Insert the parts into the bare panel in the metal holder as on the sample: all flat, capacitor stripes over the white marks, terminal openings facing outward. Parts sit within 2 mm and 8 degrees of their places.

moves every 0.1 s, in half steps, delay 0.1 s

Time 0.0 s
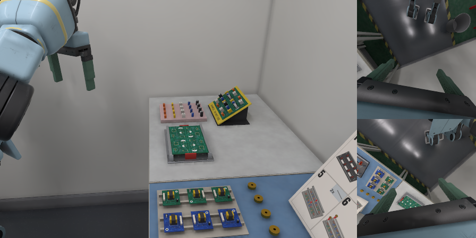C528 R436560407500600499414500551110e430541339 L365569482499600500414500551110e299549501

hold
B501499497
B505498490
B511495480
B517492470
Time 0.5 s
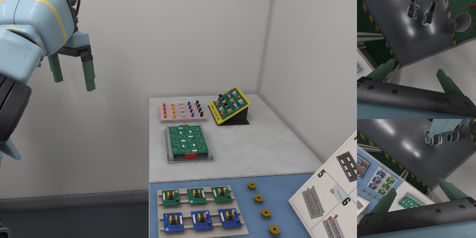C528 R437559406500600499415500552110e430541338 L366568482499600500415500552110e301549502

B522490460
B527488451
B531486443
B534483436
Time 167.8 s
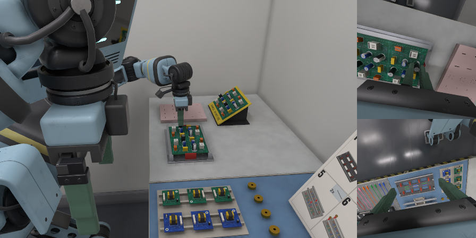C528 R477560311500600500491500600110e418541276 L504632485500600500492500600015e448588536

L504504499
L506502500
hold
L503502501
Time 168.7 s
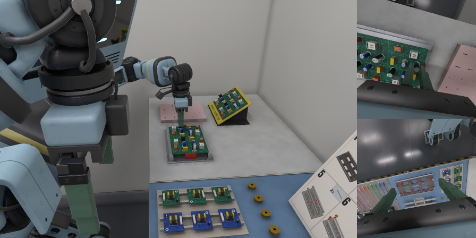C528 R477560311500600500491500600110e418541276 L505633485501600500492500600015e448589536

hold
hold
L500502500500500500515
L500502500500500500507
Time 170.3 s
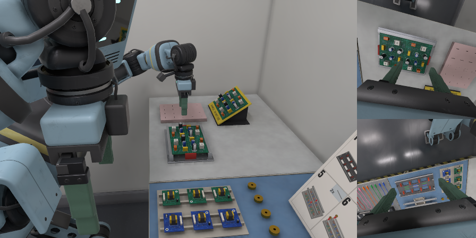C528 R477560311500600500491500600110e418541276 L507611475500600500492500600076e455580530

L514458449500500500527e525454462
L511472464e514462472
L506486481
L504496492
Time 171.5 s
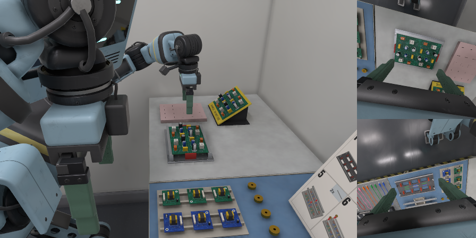C528 R477560311500600500491500600110e418541276 L510603465500600500492500600110e462570521

done
